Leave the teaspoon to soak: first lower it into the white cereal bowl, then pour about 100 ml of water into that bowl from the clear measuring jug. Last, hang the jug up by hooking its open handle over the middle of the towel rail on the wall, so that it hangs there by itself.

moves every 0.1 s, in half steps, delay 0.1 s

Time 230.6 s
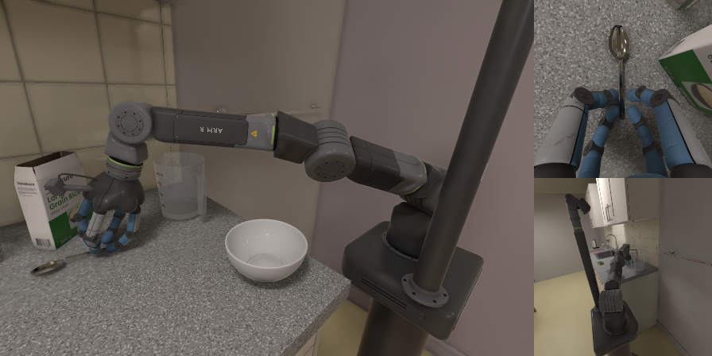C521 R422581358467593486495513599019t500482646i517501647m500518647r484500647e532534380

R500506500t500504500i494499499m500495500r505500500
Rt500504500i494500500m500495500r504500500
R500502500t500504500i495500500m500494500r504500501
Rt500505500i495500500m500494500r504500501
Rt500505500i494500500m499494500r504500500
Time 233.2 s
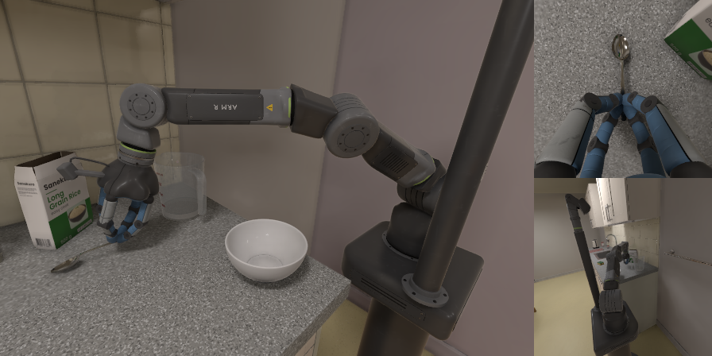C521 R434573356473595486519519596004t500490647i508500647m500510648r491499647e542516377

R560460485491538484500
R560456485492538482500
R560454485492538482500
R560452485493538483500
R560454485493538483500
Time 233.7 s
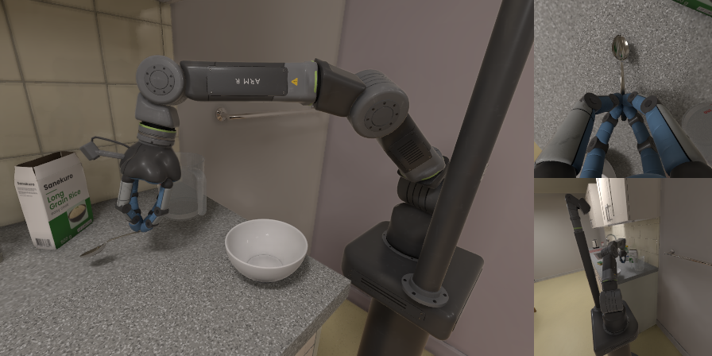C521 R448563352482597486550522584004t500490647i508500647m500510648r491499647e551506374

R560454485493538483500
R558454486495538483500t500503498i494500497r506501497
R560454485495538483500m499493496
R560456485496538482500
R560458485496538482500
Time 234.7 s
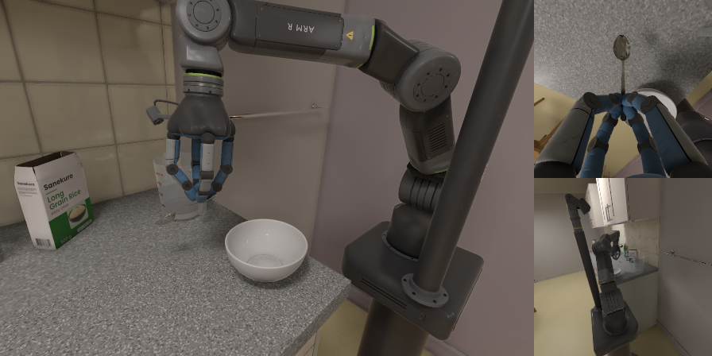C521 R478544345499599485594506534005t500489647i508500647m500510648r491499647e568494373

R564490484501538483500e535474516
R567498485502538480500e534474521
R567504487503538482500r507501497e534474523
R569512485503538482500i495501497e537478518
R569522485503538482500
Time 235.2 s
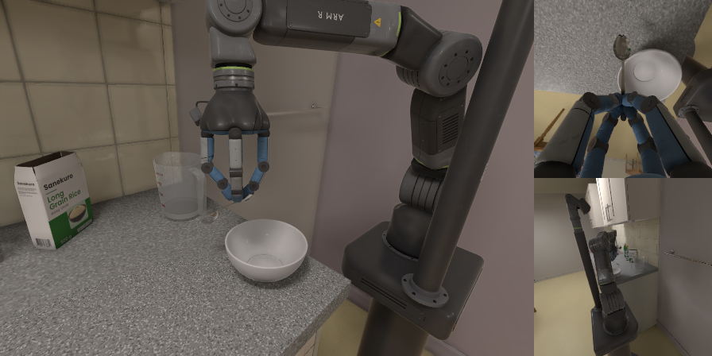C521 R493543341508598484600492504005t500489647i508500647m500510648r491499647e577488377

R567528485503536484500m498493496
R557530488504532486500
R548526491505526488500
R534522494503518491500
R522514495502512493500i495500497
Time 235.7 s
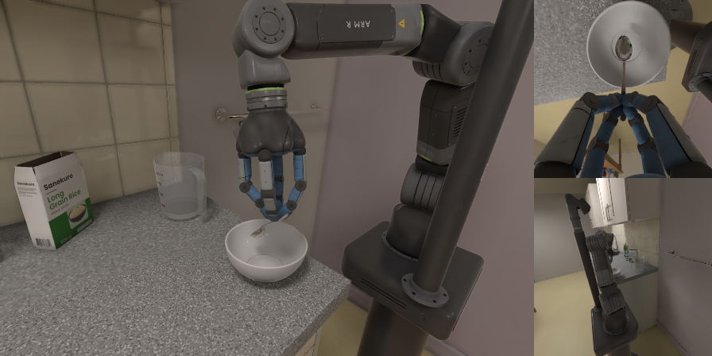C521 R507549339515598484596481477005t500489646i508500647m500510648r491499647e584484380

R510508497
hold
hold
hold
R501504502
R499510503
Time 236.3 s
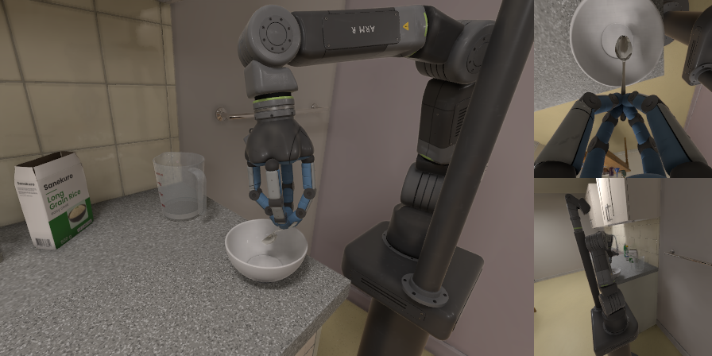C521 R509550338517597484594479474005t500489646i508500647m500510648r491499647e584484380

R499520504
R497528503
R497536505
R497540505
R499540503
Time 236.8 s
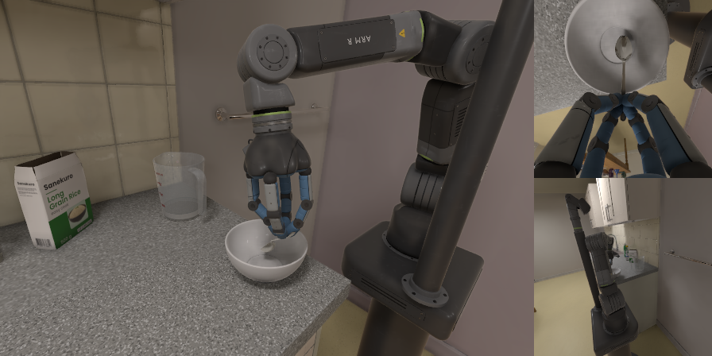C521 R509557339517597484594479474005t500489646i508500647m500510648r491499647e584484380

R500536500
R501530497
R503526495t500503498
R503520495
R503514495
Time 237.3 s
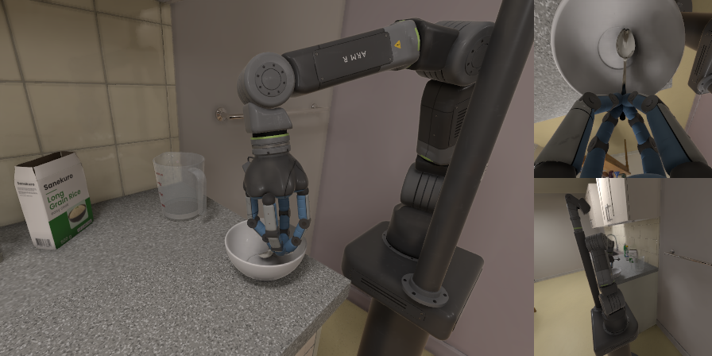C521 R509564338517597484594479474005t500489646i508500647m500510647r491499647e583485379

R501510497
R501506497
Rt500501499i499501498m498497497r503501497
Rt500496500i505501500m498503499r497501499
Rt500493500i509501500m498507499r493501499
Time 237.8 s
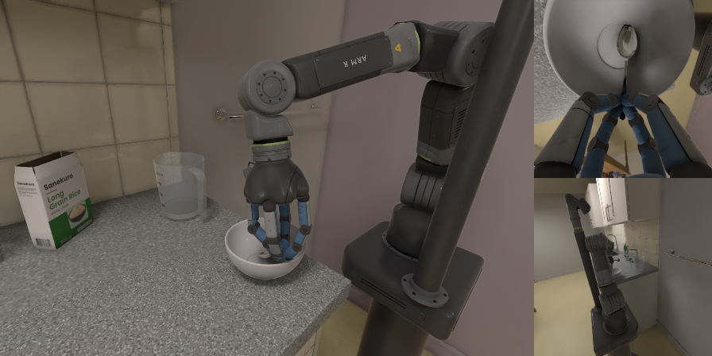C521 R509566338517597484594479474007t500488646i509500646m500511647r491499647e583485378

R500500500i509501501m499507500r493501500
Rr494501500
Rt500499500i503500500r497500500
Rt500501500m501500500r499500500
Ri499500500
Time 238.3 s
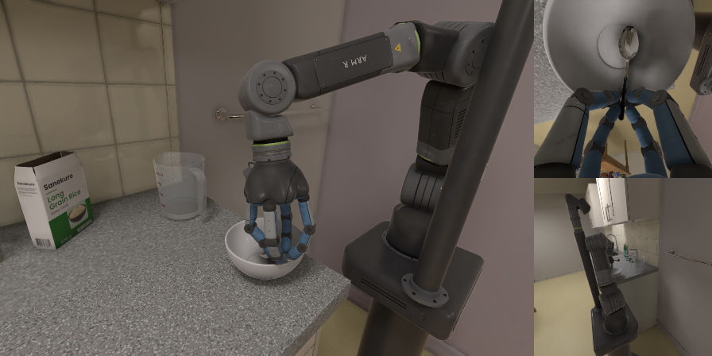C521 R509566338517597484594479474019t500482646i517501647m499518647r484500646e583485378

hold
hold
Ri499499500m501499500
R500498500t500499500i501499499m501501500r498500500
R500494500
R496484501t500494500i506500500m500506500r494500500
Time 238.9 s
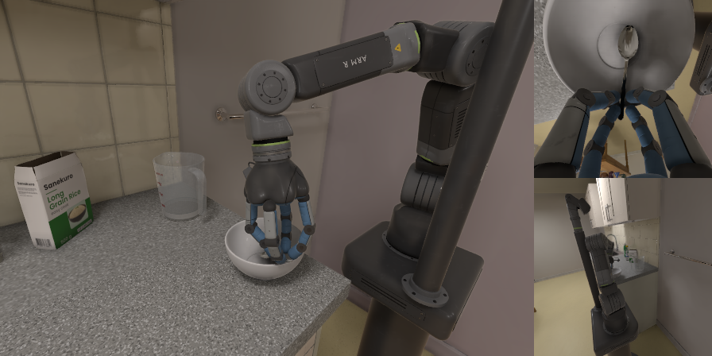C521 R509566338517597484594479474018t500483646i517500646m500517647r483500646e583485379

R492472502t500489500i511500500m500511500r489500500
R481462506499496503500t500485500i516500500m500516500r485500500
R466454506499490504500t500483500i518500500m500518500r482500500
R446454509499482509500t500482500i519500500m500519500r481500500
R427456508499476511500t500482500i520500500m500519500r480500500
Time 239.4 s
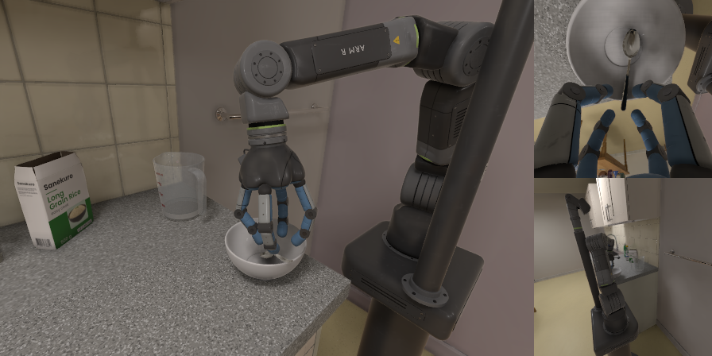C521 R505558339516598484596481478054t500465646i534500646m500534646r466500646e580486378

R416464512500470513500t500482500i520500500m500519500r481500500
R411470516499466515500t500482500i519500500m500519500r481500500
R415476523499462517500t500482500i519500500m500519500r481500500e446538475
R422480527499460517500t500482500i519500500m500519500r481500500e454538473
R434482529501460516500t500485500i519500500m500519500r481500500e464534474
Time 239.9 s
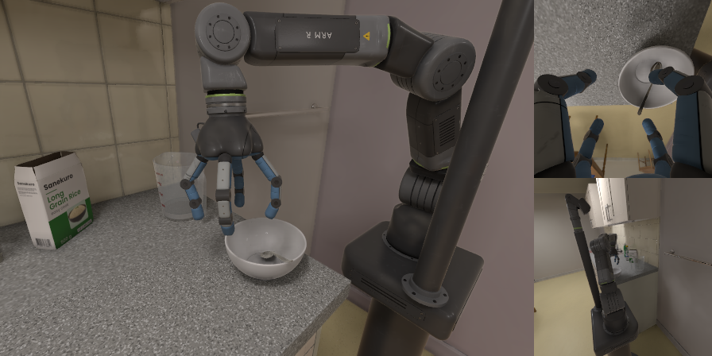C521 R485550343508599487600492504110t500436647i563500647m500562647r438500647e568494372

R444484535501460516500t500481500i519500500m500519500r481500500e474526483
R456486539501460516500t500488501i514500500m500515500r485500500e482516491
R465490543503460516500e492508496
R473490546503460516500t500496500e502500499
R480492548505460515500t500497499e508492504
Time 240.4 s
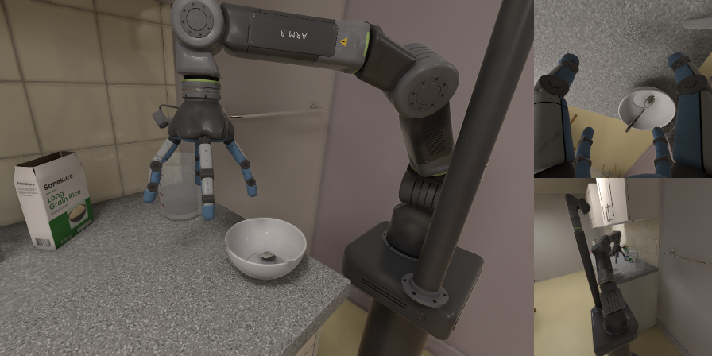C521 R473547352499599489593505536150t500416647i586500647m500586647r414500647e564498370

R485494553505460515500t500499499e516488503
R492494553507460515500e521484506
R495496556507460515500e523482505
R497496558507460515500e525482505
R500496559509460514500e527482504
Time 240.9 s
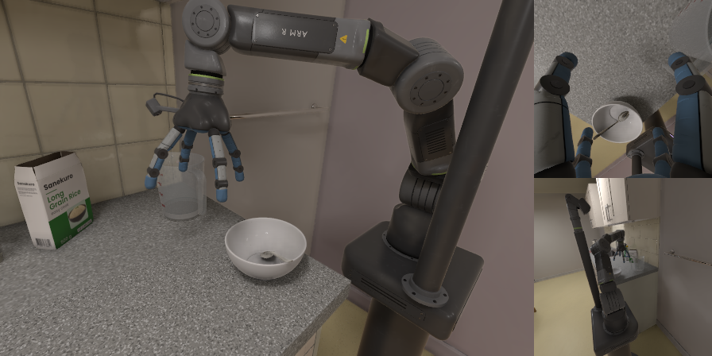C521 R470545364490599492575513565150t500414646i586500647m500586647r414500647e568494371

R500496559509460514500e526482509
R498496561511460513500e524476524
R497498562511460513500
R495496563511462513500
R492496561512462513500e514488517
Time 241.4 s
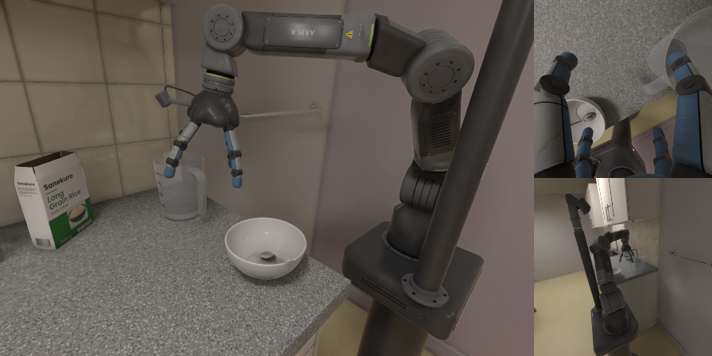C521 R470544379481598495548514586150t500414646i586500647m500586647r414500647e573490377

R486494561512462513500e505496503
R481494559514460512500e496504493
R474492558514462512500e486510490
R469490556514462512500e480512496
R466490551514466512500
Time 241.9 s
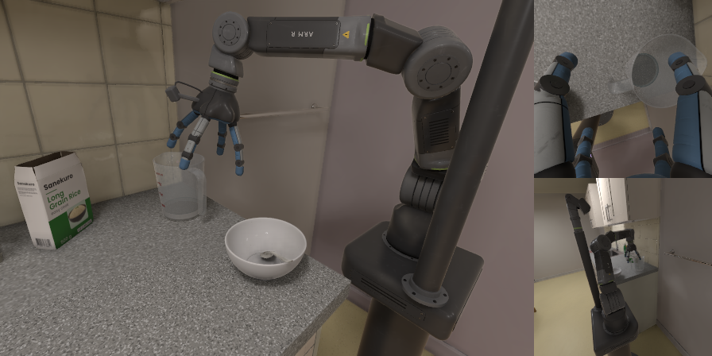C521 R464542394472596498515507599150t500414646i586500647m500586647r414500647e571491376

R465490543512470511500
R472494532509478508500
R479496521506486505500
R489498512503492503500
hold
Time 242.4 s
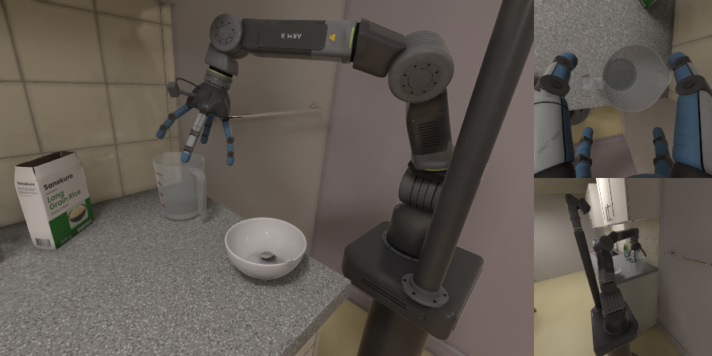C521 R458541401467594499498501600150t500414646i586500647m500586647r414500647e567492379

R499498503
hold
hold
R496504499
R491512499
R483522499
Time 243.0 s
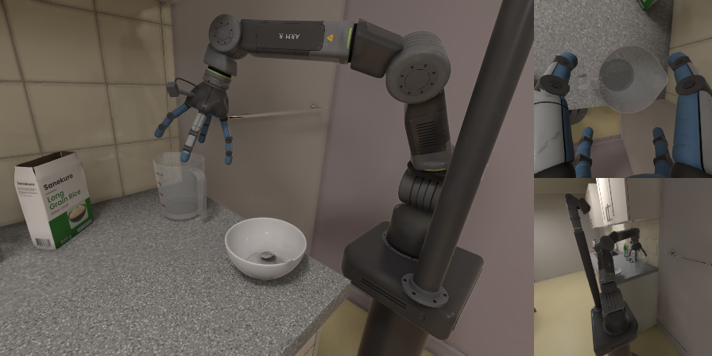C521 R457542402466594499497500600150t500414646i586500647m500586647r414500647e567492379

R477530499
R468542500
R466548498t500502500i498500500m500497500r503500500
R468550500500502500500t500505502i493500502m500493502r508500502
R474544498t500502500i499500499m500498499r502500499
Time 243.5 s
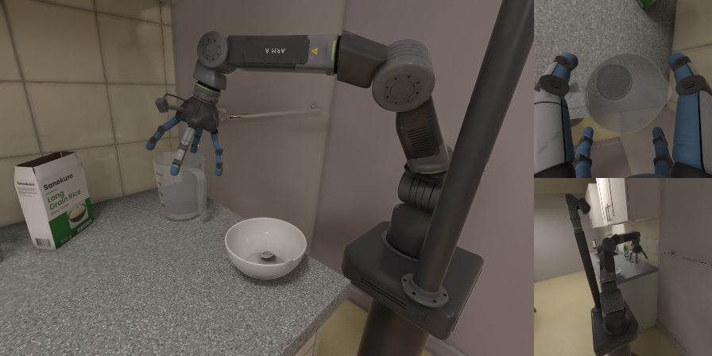C521 R451551401466594499498500600150t500416647i583500647m500583648r417500647e560497378

R483536499t500505502i493500502m500494502r506500502
R489526499t500511503i485500504m500485504r515500504
R496518499t500498499i502500499m500502499r498500499
R498512501t500495498
hold
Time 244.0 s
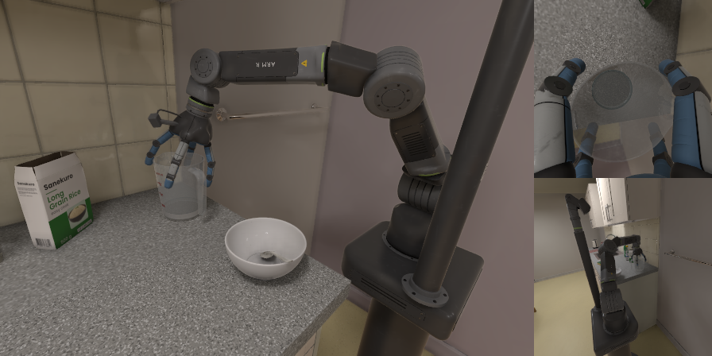C521 R448557401466594499498500600144t500419648i579500648m500579649r422500648e558499377

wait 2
Rt500508500i495500500m500496500r504500500
Rt500507500r505500500
Ri495500500
Rt500502500i496500500m500497500r504500500
Ri496500500m500497500r504500500
Rt500501500i496500500m500497500r504500500
Rt500502500i496500500m500497500r504500500
Rt500503500i496500500m500497500r504500500
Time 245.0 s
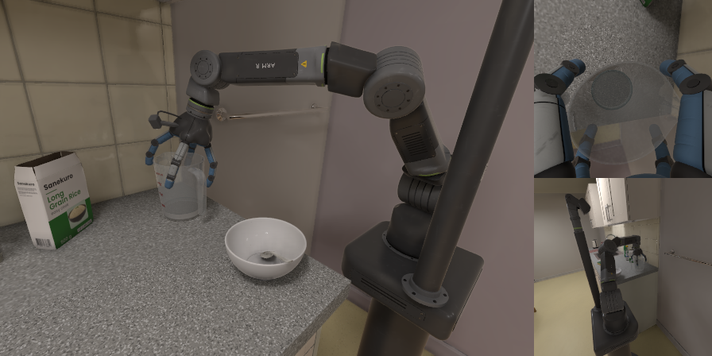C521 R448557401466594499498500600131t500427647i571500647m500573647r429500647e558499377

Rt500503500i496500500r504500500
Rt500503500i496500500m500497500r504500500
Rt500503500i496500500r504500500
Rt500503500i495500500m500497500r499500500
Rt500503499i501500500m500497499r499500500
Rt500503499i501500500m500497499
Rt500503500m500497500
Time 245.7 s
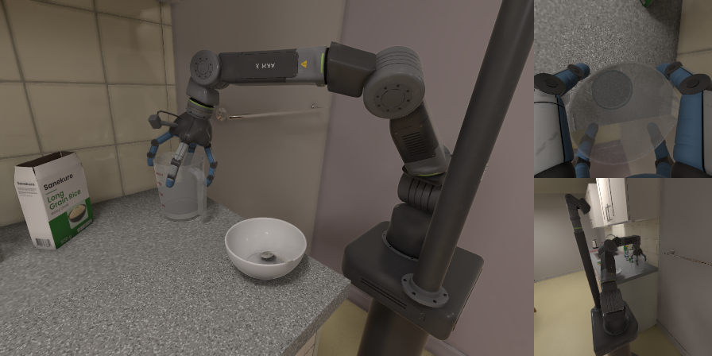C521 R448557401466594499498500600120t500433646i569500647m500569647r429500647e557499377

Rt500503500m500495500
Rm500495500
Rt500502500m500495500
Rt500502500m500495500
Rm500499500
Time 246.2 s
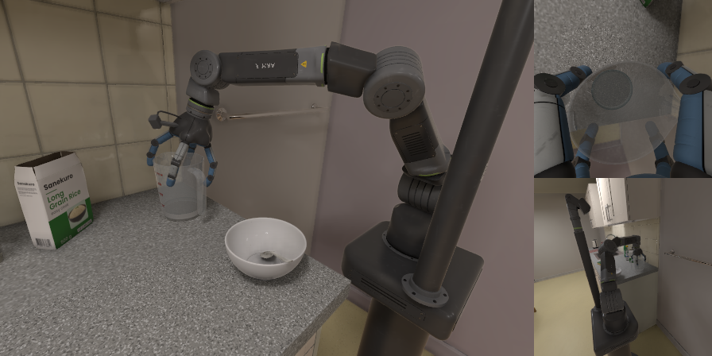C521 R448557401466594499498500600113t500435646i569500647m500564647r429500647e557499377

Ri493500501m500494501r507500501
Rt500510501i480500501m500481500r520500501
Rt500518500i469500499m500469497r531500500
Rt500521499i468500498m500468496r533500499
Ri470501499
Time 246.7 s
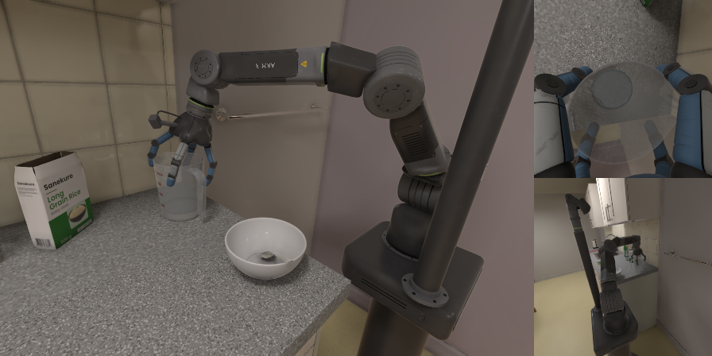C521 R448557401466594499498500600109t500437647i565500647m500561647r432500647e557499377

Ri471501499
Ri471500499
hold
hold
hold
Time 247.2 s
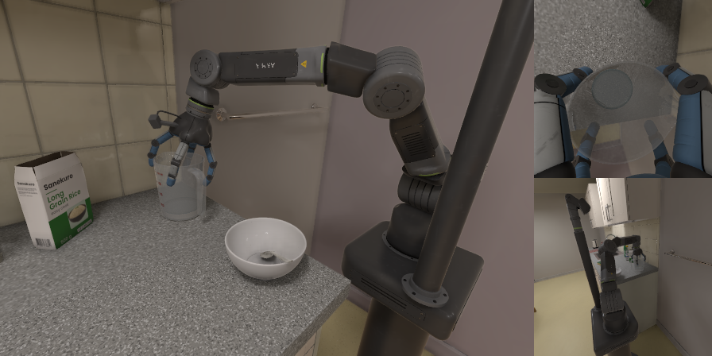C521 R448557401466594499498500600108t500437647i565500647m500561647r432500647e557499377

Re504492511
Re507488521
Re507484527
Re507486527
Re506488525
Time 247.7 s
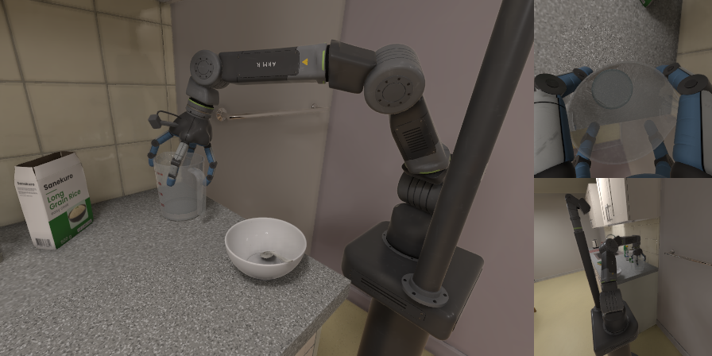C521 R448557401466594499498500600108t500437647i565500647m500561647r432500647e558497382

R500498500
R502494499e504494513
R502486493500502500500e504494507
R503478489499506498500
R507472475497512497500
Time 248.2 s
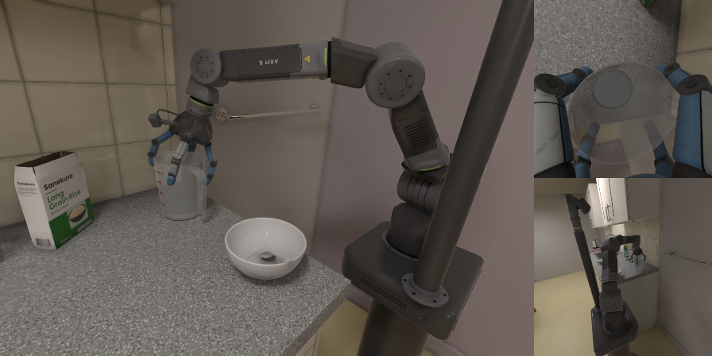C521 R448555400467594499499500600109t500437647i564500647m500561647r432500647e559495384

R512470465492516494500
R517468448489522491500
R518470438486528488500
R519474427483532486500i471499499m499469496r532499499
R518478425479532488500
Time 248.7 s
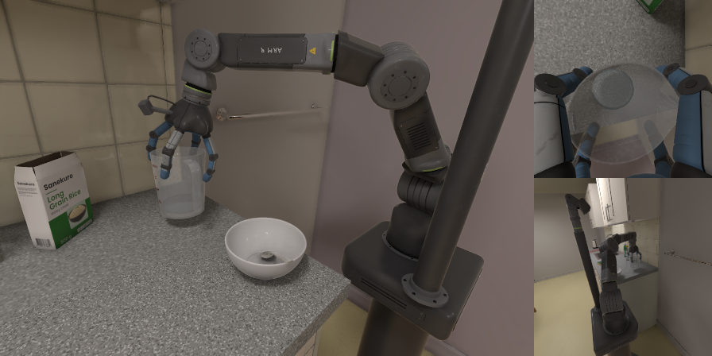C521 R453549386474597496522510597109t500437647i564500647m499561647r432500647e559496381

R519482422477532488500
R520486424475530489500
R522488424474530490500
R526490423474530490500
R530494423472530490500
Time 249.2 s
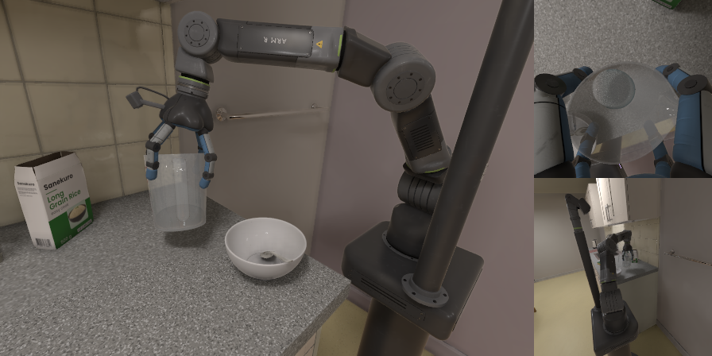C521 R457546370480596483544524586109t500437647i564500647m499561647r432500647e561496378

R534498422472528490500i472498499m500469496
R537500425470528493500
R542500426471528495500
R550502427469528495500
R557504427470526497500
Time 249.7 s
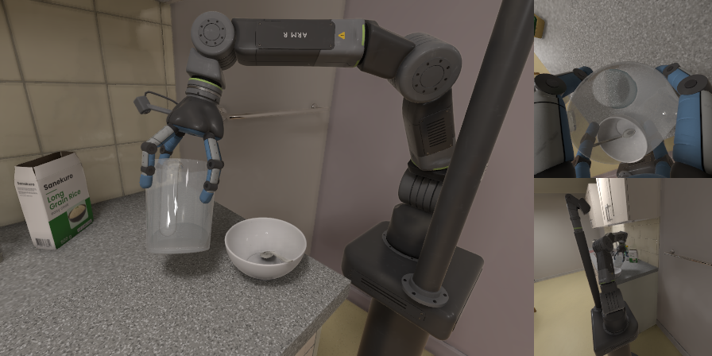C521 R468546349479591464566541563109t500437647i564500647m499561647r432500647e571490378

R564506429468526500500e577462518
R569508432468526500500e582462526
R576510434469526501500
R575510438471524501500
R570508448475520502500
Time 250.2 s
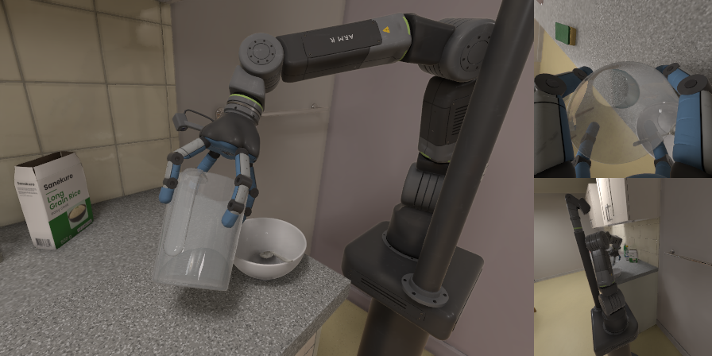C521 R483548335470581449575553539109t500437647i564500647m499561647r432500647e590481386

R559506460480516502500
R543504472486510502500
R526502483492506501500
R512500492
Rt499520499i472497499
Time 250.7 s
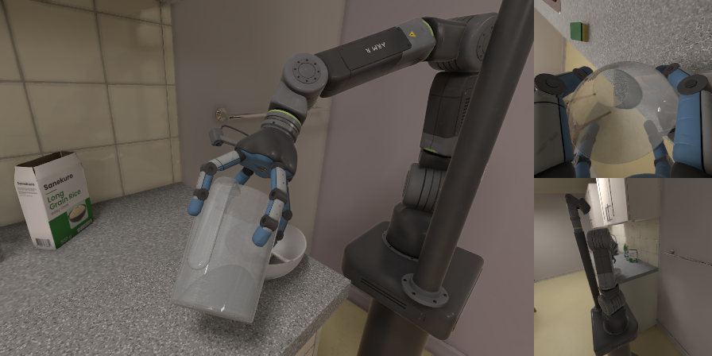C521 R492549328464575444578557527109t500437647i564500647m500561647r432500647e597479395

R502500499
R500500500498500501500
hold
hold
hold
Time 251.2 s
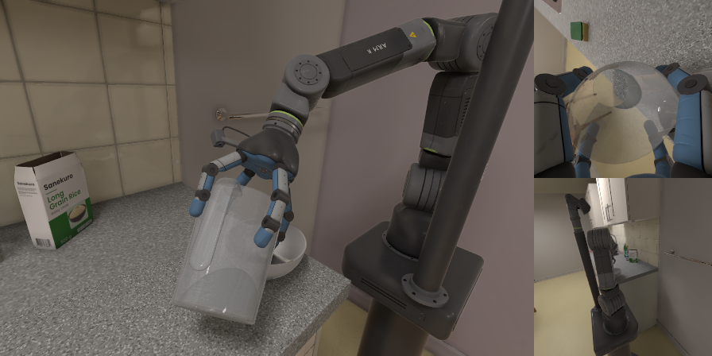C521 R492549328464575444578557527109t500437647i564499647m500561647r432500647e597479395

R501498502498500501500
R501500504494500502500t499520499m499469496r532498498
R502502508488500502500
R502504512484500503500
R503508516478500505500
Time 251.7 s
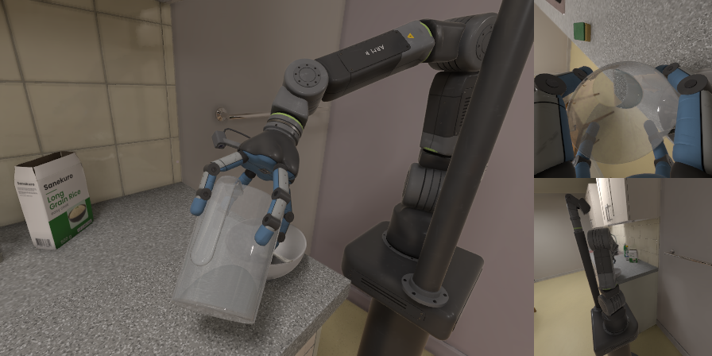C521 R492550329463571440577559523109t500437647i564499647m500561647r432500647e597479396

R504510518475500506500
R504510520475500506500
R504508518477500505500
R504506513478500505500
R502504512482500504500
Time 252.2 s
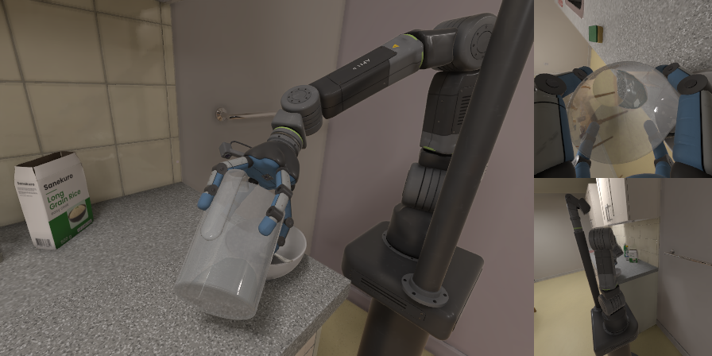C521 R493552333461557428574566511109t500437647i564499647m500561647r432500647e598478399

R501502510486500502500
R502500508488500502500
R502500506490500501500
R501500504490500503500
R501500504492500502500
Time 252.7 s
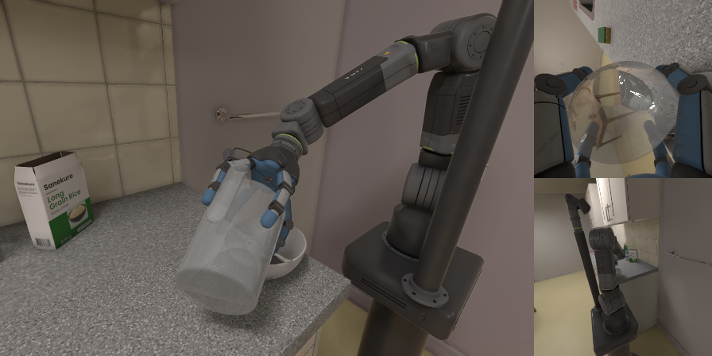C521 R493552334460549423573568505109t500437647i564499647m500561647r432500647e598478399

R501498504492500502500
R499498504492500501500
R501500504490500501500
R502500506490500501500
R502500506492500502500
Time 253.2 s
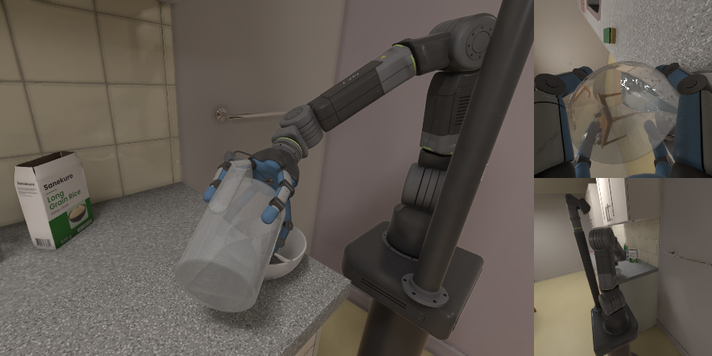C521 R493552335459543420572569501109t500437647i564499647m500561647r432500647e597479398

R502498506492500502500
R501498504492500502500
R501498504492500501500
R501498504492500501500
R501498504492500501500
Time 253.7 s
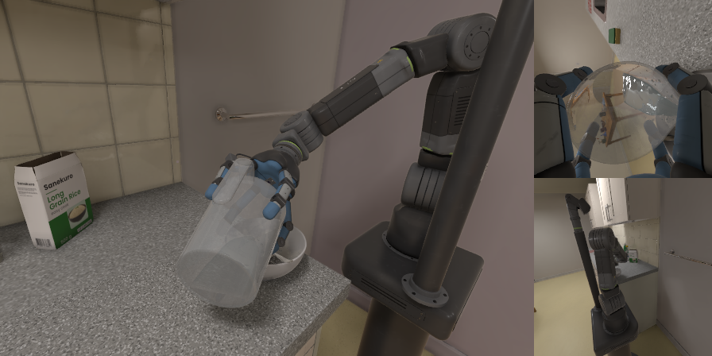C521 R493551336459538417572570497109t500437647i564499647m500561647r432500647e596479398

R501498504492500502500
R499498504492500502500
R501498504492500502500
R502498506492500501500
R502498506492500501500
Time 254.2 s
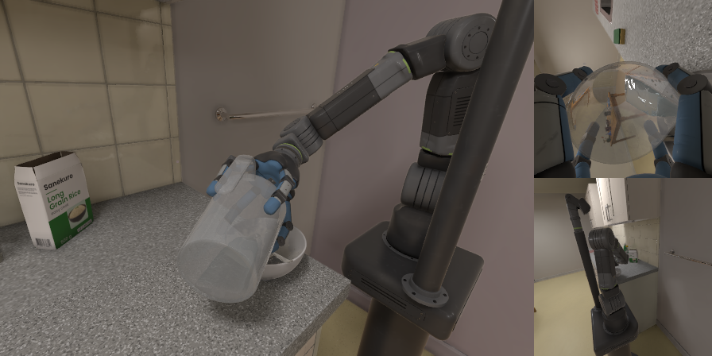C521 R494551337458533415571570493109t500437647i564499647m500561647r432500647e595479397

R500498506492500501500
R502498506490500503500t499520499i473498499m499470496r533498498
R502498508489500504500t500523498i467501497m500466495r535500497
R503496510486500502500
R501496510484500503500
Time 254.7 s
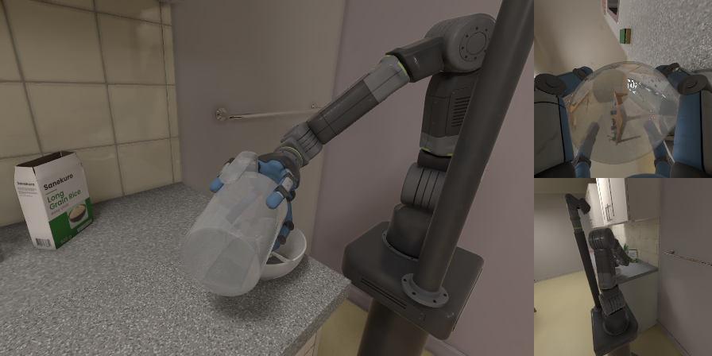C521 R494550338458525413569571487108t500437647i564500647m500561647r432500647e594479395

R501498510484500503500
R503498510484500503500
R501498510486500502500
R501496510489500504500
R502498508490500503500
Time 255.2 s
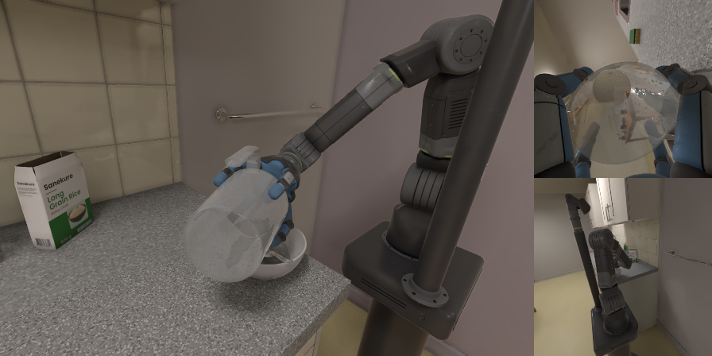C521 R494549341457514411568570479108t500438647i564500647m500561647r432500647e590480392

R502498506492500502500e491504486
hold
R500500500
hold
hold
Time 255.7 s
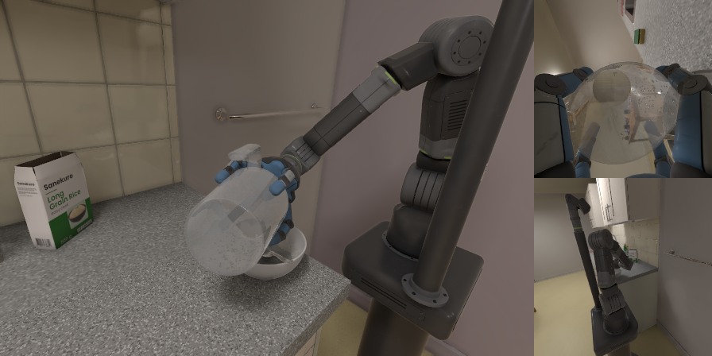C521 R494549341457511410567570476108t500438647i564500647m500561647r432500647e589481390

hold
hold
hold
hold
hold
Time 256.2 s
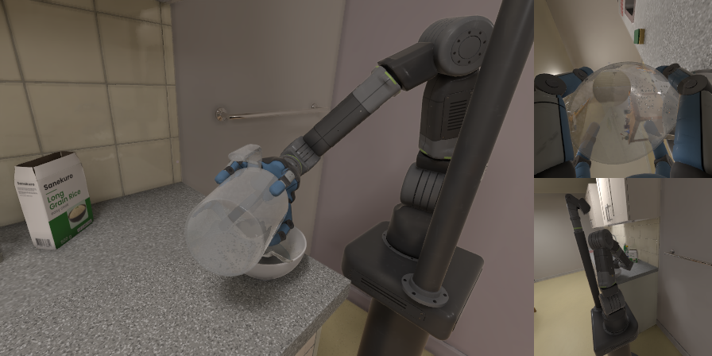C521 R495549341457511410567570476108t500438647i564500647m500561647r432500647e589481390

hold
hold
hold
R499498498502500499500
R499496496506500498500
